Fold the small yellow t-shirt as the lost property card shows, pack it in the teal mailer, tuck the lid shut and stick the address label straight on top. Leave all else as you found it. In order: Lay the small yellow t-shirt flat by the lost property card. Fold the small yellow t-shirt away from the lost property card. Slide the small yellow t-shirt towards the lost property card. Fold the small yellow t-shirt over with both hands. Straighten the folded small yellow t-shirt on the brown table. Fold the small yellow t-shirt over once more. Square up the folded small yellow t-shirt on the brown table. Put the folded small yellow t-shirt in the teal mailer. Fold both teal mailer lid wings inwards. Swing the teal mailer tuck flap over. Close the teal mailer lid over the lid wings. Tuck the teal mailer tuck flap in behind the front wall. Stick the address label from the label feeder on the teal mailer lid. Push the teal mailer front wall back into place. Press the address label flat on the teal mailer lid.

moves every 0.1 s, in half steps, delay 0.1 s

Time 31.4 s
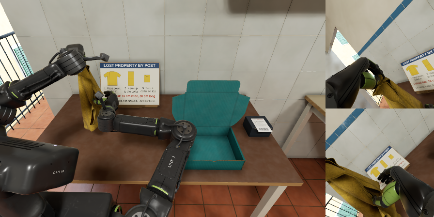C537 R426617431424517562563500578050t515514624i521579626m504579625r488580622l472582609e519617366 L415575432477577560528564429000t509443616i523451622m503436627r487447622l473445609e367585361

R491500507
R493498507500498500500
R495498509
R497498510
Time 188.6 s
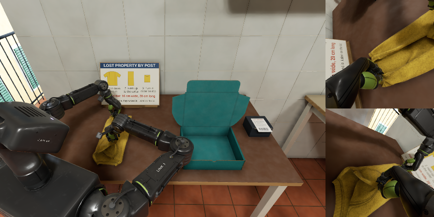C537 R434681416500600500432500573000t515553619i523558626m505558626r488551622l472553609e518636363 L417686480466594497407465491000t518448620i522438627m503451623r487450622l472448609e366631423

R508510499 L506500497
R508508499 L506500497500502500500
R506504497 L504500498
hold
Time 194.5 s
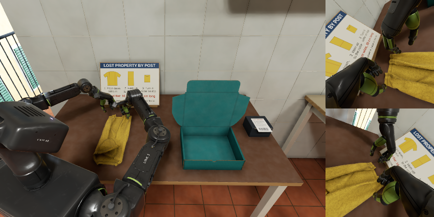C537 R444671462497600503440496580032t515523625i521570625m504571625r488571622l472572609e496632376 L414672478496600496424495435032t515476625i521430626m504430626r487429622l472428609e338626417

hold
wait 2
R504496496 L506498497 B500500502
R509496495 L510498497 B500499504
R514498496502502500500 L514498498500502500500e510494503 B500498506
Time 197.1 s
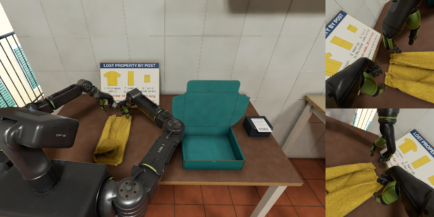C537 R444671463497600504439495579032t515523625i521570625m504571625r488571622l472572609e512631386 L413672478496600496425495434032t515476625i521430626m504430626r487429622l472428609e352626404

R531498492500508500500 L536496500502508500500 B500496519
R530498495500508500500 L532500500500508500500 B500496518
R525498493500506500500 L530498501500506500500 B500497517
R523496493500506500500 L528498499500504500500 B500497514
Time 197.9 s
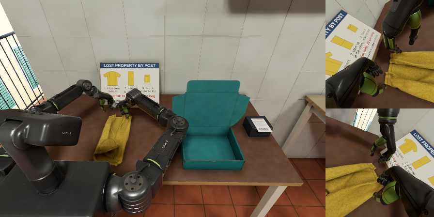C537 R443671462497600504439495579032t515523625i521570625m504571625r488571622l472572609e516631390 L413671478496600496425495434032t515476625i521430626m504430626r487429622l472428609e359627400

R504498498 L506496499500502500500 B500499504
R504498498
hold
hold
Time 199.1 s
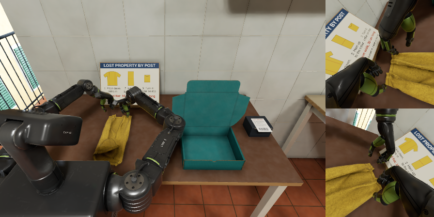C537 R443671467498600503439496579032t515523625i521570625m504571625r488571622l472572609e511632393 L413672479496600496427495432032t515476625i521430626m504430626r487429622l472428609e363627400

R495510545496502496500 L505512509502486500500
R496512537496504496500 L503514506502486500500
R497516528495502494500 L504516502500486500500
R498524522 L502522500500490500500
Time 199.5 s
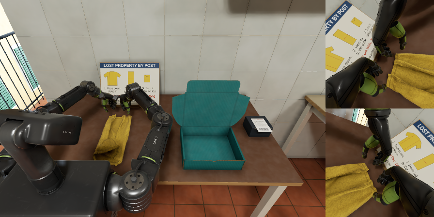C537 R442673477501600498440502580032t515523625i521570625m504571625r488571622l472572609e498632398 L414674483497600496434495425032t515476625i521430626m504430626r487429622l472428609e366628400

R500530516500502498500 L502526498
R501530510 L500524496
R500520504 L500518496
R500510498
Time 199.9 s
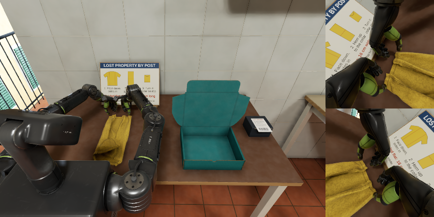C537 R442680483503600495441506581032t515523625i521570625m504571625r488571622l472572609e490634399 L415680483497600496438495421032t515476625i521430626m504430626r487429622l472428609e366631400

L500500496
hold
hold
hold
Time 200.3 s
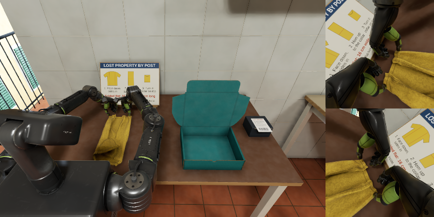C537 R442682483503600496441505581032t515523625i521570625m504571625r488571622l472572609e490635399 L415681483497600496438495421032t515476625i521430626m504430626r487429622l472428609e365631400

hold
hold
R498496496 L498496496
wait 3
R500502496 L502502498
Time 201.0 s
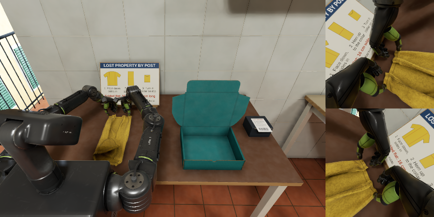C537 R442681483503600496441505581032t515523625i521570625m504571625r488571622l472572609e490634399 L415681483497600496438495421032t515476625i521430626m504430626r487429622l472428609e365631400

R500508496 L504508498
R500516498 L504516498
R500518498 L504520498
R498520496 L504520498
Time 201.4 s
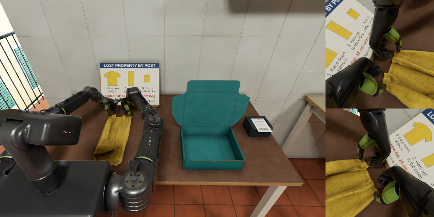C537 R442684483503600496441505581032t515523625i521570625m504571625r488571622l472572609e490636399 L415684483497600496438495421032t515476625i521430626m504430626r487429622l472428609e366632400

R500520496 L502518496
R500516496 L500514496
R500508496 L497510494
R500502496
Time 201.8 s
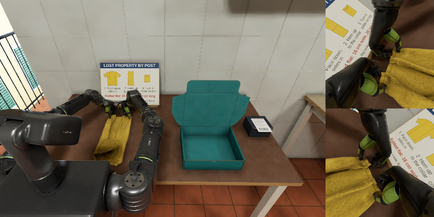C537 R441688483503600496441505581032t515523625i521570625m504571625r488571622l472572609e489638399 L416688483497600496438495421032t515476625i521430626m504430626r487429622l472428609e367635400

hold
hold
L500498498
hold
R500500496 L500500496
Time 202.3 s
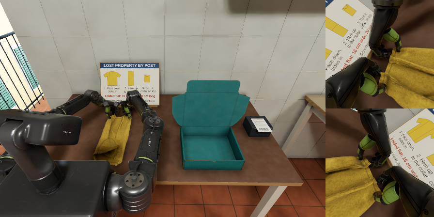C537 R441689483503600496441505581032t515523625i521570625m504571625r488571622l472572609e490638399 L415689483497600496438495421032t515476625i521430626m504430626r487429622l472428609e367635400

L500500496
R502500496 L500502496
R502502498t501500500 L500502496
L500504496
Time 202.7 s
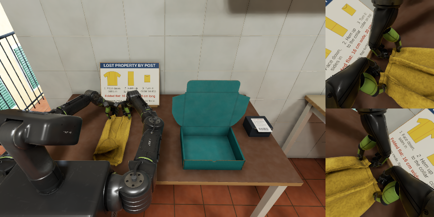C537 R441689482503600496441505581032t515523625i521570625m504571625r488571622l472572609e490639399 L416689483497600496438495421032t515476625i521430626m504430626r487429622l472428609e367636400

hold
R500502496 L500504498
Rt500501500i500499500m500499500r500496500l500496500 Lt500498500i500501500m500501500r500504500l501504500
Rt500507498i500496499m500498499r500494500l500494500 L498504496t501493498i500503499m500502499r500507500l501506500
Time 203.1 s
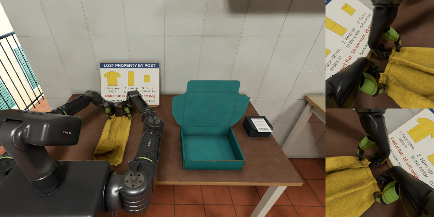C537 R442689482503600496441505581032t515524624i521570625m504571625r488571622l472572609e489639399 L416690483497600496438495421032t515476625i521430625m504430626r487429622l472428609e367636400

R502502496t500504500i500496500m500495500r500496500l500497500 Lt501486497i500507499m500504499r500506500
Rt501513497i500494498m500497499r500497500l500497500 L498504496t503473491i499513496m500507497l500503500
R502502496t503526491i500487496m500493498r500498500 Lt504464484i499519494m500510497
Rt505539481i499479492m500489495r500497500l500496500 L498502496t504470485i499517494m500510497r500502500l500502500
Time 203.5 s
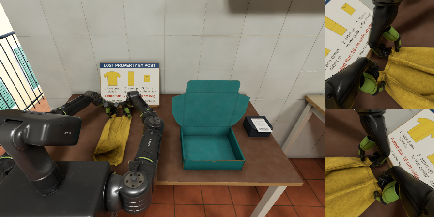C537 R442689482503600496441505581023t515529624i521565625m504567625r488566622l472568609e490639399 L415690483497600496438495421013t516464622i521437624m504434624r487436622l473433609e367636400

Rt503526488i500485495m500491497r500497500 Lt502484493i500512497m500506499r500503500l500503500
Rt502512495i500490497m500496499r500496500l501496500 L500502496t501493497i500510497m500502500r500504500l500504500
R500500498t501503500i500492498m500499501 Lt500499501i500507499m500501501r500504500l500504500
R500502498t500497502i499494499r500496500l500497500 Lt500502502i499505499r500504500l500504500
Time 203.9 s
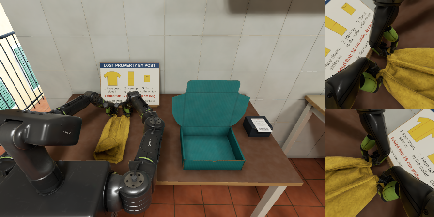C537 R442690482503600496441505581000t516548617i521561624m504560622r488562622l472564609e490639398 L415690483497600496439495421000t517453618i521439624m504440623r487439622l473436609e366636400

Rt500494503i499496499m500500501l500497500 Lt499505503i499504500m500500501
Rt500493504i500497500r500497500l500497500 Lt499506503i500502500r500503500l500503500
R502504496t500494503i500498500m500501501 Lt500505502
Rt500493503i500500501r500501500l500501500 L497504494t500505502i500499500m500499501r500499500l500499500
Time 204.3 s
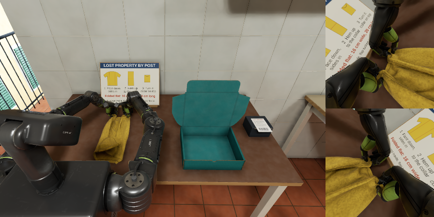C537 R442690482503600496441505581001t516543620i521559624m504560624r488558622l472560609e490639398 L415690483497600496439495421002t515458621i521441625m504440624r487443622l473441609e366636400

Rt499490503i500503501m500502501r500504500l500504500 Lt500508502i500497501m500497501r500495500l500495500
R502504496t499488503i500505501m500503501r500506500l500507500 Lt500510502i500496501m500497501r500493500l500493500
Rt499488503i500505501r500505500 Lt500510502i500496501m500497501r500494500
Rt499488503i500504501 Lt500509502i500496501m500497501l500497500
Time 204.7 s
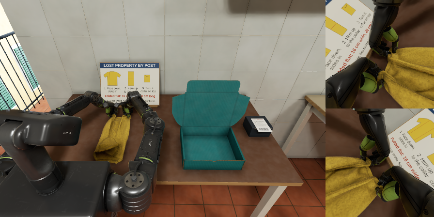C537 R442689482503600496441505581005t516540622i521559625m504561625r488560622l472562609e491639398 L415690482497600496438495421007t515462623i521440625m504439625r487441622l472438609e365636400

Rt500494502i500501500r500497500l500496500 Lt500503501i500498500m500499500r500505500l500505500
R502504496t501504500i500496499m500498500r500494500l500493500 L500506496t500495499i500502499m500502499r500507500l500507500
Rt502512496i500491497m500496498l500494500 Lt501488497i500506499m500504499
Rt502518494i500489497m500494498 L498504496t502481494i500510497m500506498
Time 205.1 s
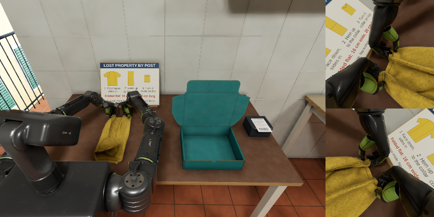C537 R442689482503600496441505581014t515534624i521563626m504563625r488562622l472564609e490639398 L415690482497600496438495421015t515467624i521438625m504437625r487439622l472437609e365636400

Rt500502500i500499500m500499500 Lt503477491i499512496m500506498
R502500496t501511496i500494498m500497499 Lt504472485i499516493m501508497r500501500l500501500
Rt503525487i499485494m501493497r500498500l500499500 L498502496t505471483i499518492m501508497
R502502496t505532480i499480491m501490495l500498500 L497502494t505468481i499520491m501508497r500502500l500501500
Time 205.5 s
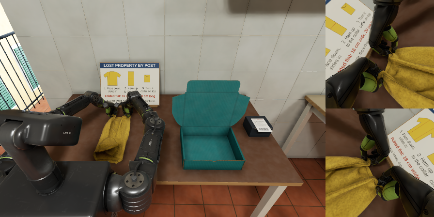C537 R442689482503600496441505581000t516543621i521557624m504559624r488557622l472559609e491639398 L415690482497600496438495421000t515457621i521442624m504443623r487443622l472442609e365636400

R502502496 Li499521491m500508497l500502500
Rm500491497r500499500l500498500 Lt505471483r500502500
Rt506528483r500499500 L498504496t505474486i500519493r500502500l500502500
R502504498t506526485i503481492m501492497r500498500 Lt505478489i503517494m501505498
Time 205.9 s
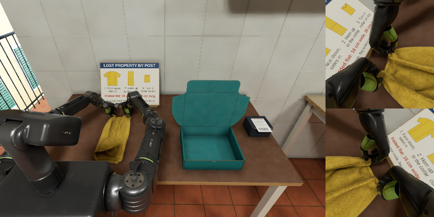C537 R442689481503600496441505581000t514546620i517558624m504557623r488556622l472557609e492639398 L415690482497600496438495421000t513455621i516442624m504445623r487445622l472444609e364636399

Rt505524487i503482493m501493497l500499500 Lt505481491i503516495r500502500l500501500
Rt504521489i501484494m501494498 Lt504485494i503514496m500504499l500501500
Rt503523487i497482493m500493498r500499500l500498500 Lt504482492i502515495m500505498l500501500
R502504496t504529481i497478490m501491496 Lt505469482i500522490m500508496r500501500l500502500
